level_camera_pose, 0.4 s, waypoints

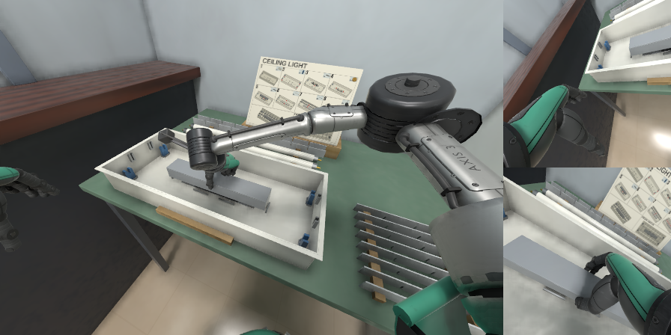R -88 375 375, -15 99 6, 37 0 93, 50, tips 15 14 124, 23 79 126, 6 79 125, -10 43 56, -22 42 51. L -393 295 181, 0 100 0, 32 0 -95, 96, tips 15 12 123, 21 -106 124, 4 -106 125, -13 -107 122, -28 -104 102. Base. Head -19 31. Camera 436, 4 65 76, 100 -6 0
R478594344485599506537500593050t500500500i500500500m500500500r500500500l500500500 L402574295500600500532500405096t500500500i500500500m500500500r500500500l500500500 B500500500 E500500

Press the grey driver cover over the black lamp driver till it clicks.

R478597344485599506537500593036t502529494i499485498m500487497
